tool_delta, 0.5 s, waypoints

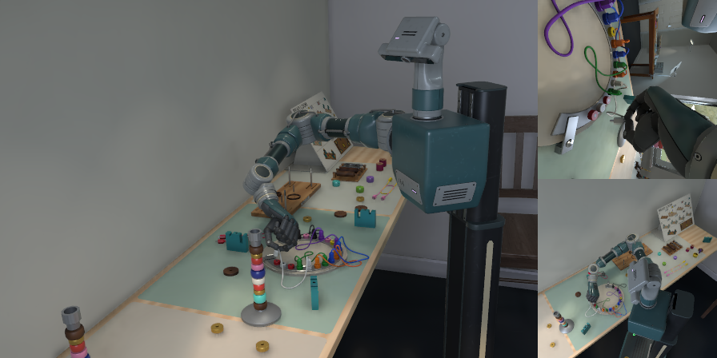R -14 633 1287, -28 72 -64, 92 1 -39, 0, tips 13 40 106, 20 49 108, 7 44 66, -10 42 59, -22 41 53. Base. Camera 699, -2 32 95, 100 6 0

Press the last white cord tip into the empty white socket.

R467492551480537472501t507517490i504486489m500500498r499501498l500501498 B500500500
